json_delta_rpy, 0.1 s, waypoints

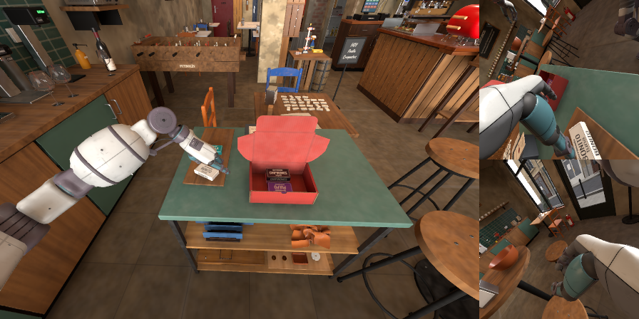R 454 -590 1192, 60 -63 -50, -78 -60 -17, 30, tips 21 33 153, 30 83 155, 6 83 154. L 680 255 903, 39 -9 -92, 20 98 -1, 80, tips 21 10 153, 21 -126 154, 9 -55 92. Head 15 42. Camera 214 21 1404, 71 18 -68, 25 -97 0

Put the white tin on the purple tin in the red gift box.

{"right": {"position": {"x": 0.1, "y": -0.1, "z": -0.1}, "rotation": {"roll": 0.0, "pitch": 0.0, "yaw": -0.1}, "thumb": {"thumb_x": 0.5, "thumb_y": 0.1, "thumb_z": -0.5}, "index": {"index_x": 0.0, "index_y": 0.2, "index_z": 0.0}, "middle": {"middle_x": 0.0, "middle_y": -0.5, "middle_z": 0.2}}, "left": {"position": {"x": 4.2, "y": 24.6, "z": -6.5}, "rotation": {"roll": 0.1, "pitch": 0.0, "yaw": -1.3}, "grip": 0.68, "thumb": {"thumb_x": 0.2, "thumb_y": -0.8, "thumb_z": 0.7}, "index": {"index_x": -0.1, "index_y": -0.3, "index_z": 0.8}, "middle": {"middle_x": 0.0, "middle_y": 0.2, "middle_z": -0.5}}}
